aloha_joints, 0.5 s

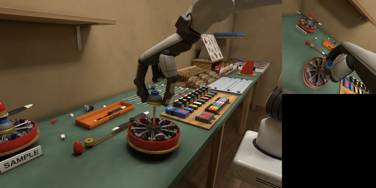R joints -61 -6 106 -57 76 52, 395 382 162, 0 0 -100, 100 -1 0, 47, tips 21 32 176, 34 100 178, 9 101 178, -14 61 80, -31 59 72. Torso joints 327. Base. Camera 111 821 334, 59 -76 -29, -79 -62 1
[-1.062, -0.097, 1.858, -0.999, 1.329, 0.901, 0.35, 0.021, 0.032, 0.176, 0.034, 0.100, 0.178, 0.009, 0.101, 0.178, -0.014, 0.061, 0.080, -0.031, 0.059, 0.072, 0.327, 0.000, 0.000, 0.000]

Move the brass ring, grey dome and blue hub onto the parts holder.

[-1.055, -0.068, 1.792, -1.004, 1.381, 0.842, 0.24, 0.022, 0.040, 0.175, 0.033, 0.095, 0.177, 0.009, 0.097, 0.177, -0.015, 0.062, 0.079, -0.030, 0.059, 0.072, 0.327, 0.000, 0.000, 0.000]
